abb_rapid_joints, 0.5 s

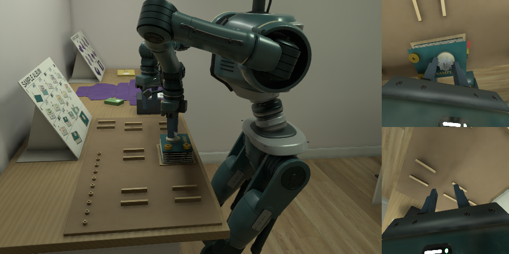R joints 70 65 -79 129 -101 90 108, 344 -242 115, 0 0 -100, 70 72 0, 41. L joints 107 0 -121 117 94 -55 88, 280 -27 84, 0 0 -100, -39 -92 0, 36. Torso joints 403. Base. Camera 414 1057 527, -17 -92 -36, -99 17 3
T_ROB_R: MoveAbsJ [69.5,64.7,-78.8,128.8,-101.4,89.6,107.6], vmax, fine, tool0;
T_ROB_R: g_MoveTo 40.8;
T_ROB_L: MoveAbsJ [107.4,0.2,-120.5,116.6,93.7,-55.2,87.6], vmax, fine, tool0;
T_ROB_L: g_MoveTo 36.0;
Set_torso [403.0];
Set_base [0.0,0.0,0.0];

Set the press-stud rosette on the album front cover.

T_ROB_L: MoveAbsJ [106.8,-0.1,-121.1,116.4,92.9,-54.9,88.0], vmax, fine, tool0;
T_ROB_L: g_MoveTo 34.5;
